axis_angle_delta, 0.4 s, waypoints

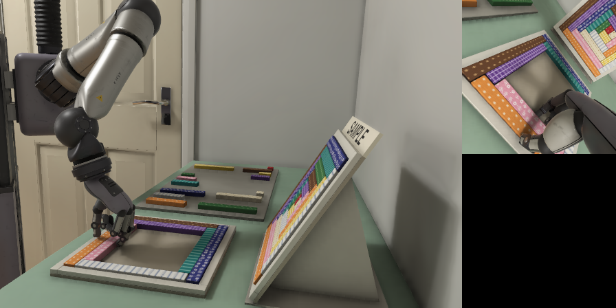R 113 -519 24, -21 18 -96, 75 -60 -28, 20, tips 13 17 105, 12 62 105, 6 37 62, -8 34 55. Base. Camera 18 -1165 302, 46 87 -19, 89 -46 3

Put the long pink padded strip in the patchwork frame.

position: 0.5 -0.5 0.9; rotation: 0.09 0.99 0.09 0.1; gripper: 1.9; thumb: 0.0 0.0 0.0; index: 0.0 -0.3 0.0; middle: 0.0 0.0 0.0; ring: 0.0 0.0 0.0
base: 0.0 0.0 0.1
